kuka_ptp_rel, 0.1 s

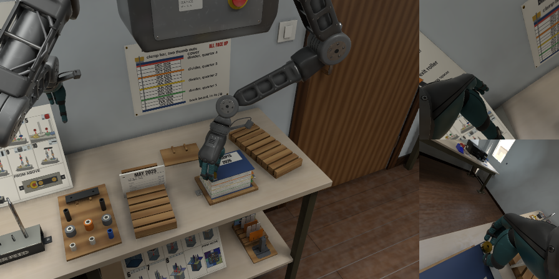R joints -4 39 -80 105 39 -44 -68, 6 -50 114, 3 1 -100, -60 80 -1, 27, tips 11 26 124, 25 69 126, 6 66 124, -10 42 57. L joints -54 35 13 135 18 -45 22, 284 347 295, 0 0 -100, -100 0 0, 96, tips 15 12 123, 21 -106 124, 4 -106 125, -13 -107 122. Torso joints 680. Base. Camera -777 295 915, 73 -31 -61, -39 -92 0

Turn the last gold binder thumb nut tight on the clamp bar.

R: PTP_REL {A1 4.10, A2 -2.99, A3 -3.42, A4 -1.79, A5 2.34, A6 -6.57, A7 -7.20}
R: GRIP(28.6)
R: SET_middle({middle_x 0.0, middle_y 1.0, middle_z 1.0})
R: SET_ring({ring_x 0.0, ring_y -0.2, ring_z 1.2})
L: PTP_REL {A1 0.22, A2 0.05, A3 -0.07, A4 -0.05, A5 0.01, A6 -0.09, A7 0.03}
